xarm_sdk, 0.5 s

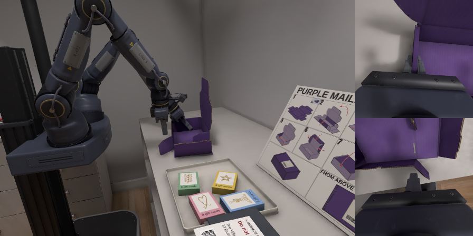R 425 -131 91, 5 17 -98, -17 -97 -18, 0. L 576 78 25, 58 -8 -81, -13 -99 0, 9. Base. Camera 355 -976 387, 14 95 -28, 98 -17 -8
right.set_servo_cartesian([424.8, -131.3, 90.6, -169.8, -1.3, -10.1])
right.set_gripper_position(0)
left.set_servo_cartesian([575.8, 77.7, 25.2, -180.0, -35.7, -7.7])
left.set_gripper_position(73)
base.move(0.0, 0.0, 0.0)

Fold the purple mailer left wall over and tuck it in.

right.set_servo_cartesian([408.2, -124.3, 46.3, -166.0, 2.9, -6.7])
right.set_gripper_position(3)
left.set_servo_cartesian([576.9, 77.8, 22.2, -179.9, -36.2, -7.5])
left.set_gripper_position(67)
base.move(0.0, 0.1, 0.0)
